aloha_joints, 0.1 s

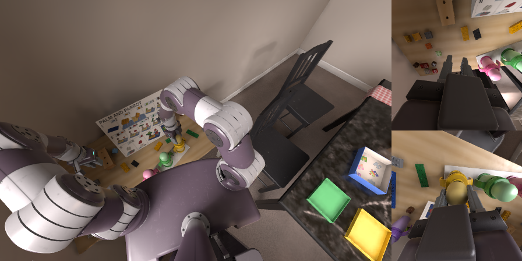R joints -27 34 50 71 0 35 157, 373 -28 164, -17 -9 -98, -76 65 8, 47. L joints 36 4 65 82 0 29 -36, 330 383 244, 0 -1 -100, 0 -100 1, 24. Torso joints 832. Base. Camera 4 -18 939, 44 -15 -89, -32 -95 0
[0.625, 0.062, 1.139, 1.435, 0.006, 0.510, -0.632, 0.25, -0.471, 0.599, 0.881, 1.242, 0.004, 0.612, 2.738, 0.51, 0.832, 0.000, 0.000, 0.000]

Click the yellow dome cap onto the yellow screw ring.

[0.626, 0.059, 1.140, 1.438, 0.007, 0.510, -0.634, 0.25, -0.468, 0.654, 0.856, 1.200, 0.015, 0.659, 2.725, 0.40, 0.832, 0.000, 0.000, 0.000]
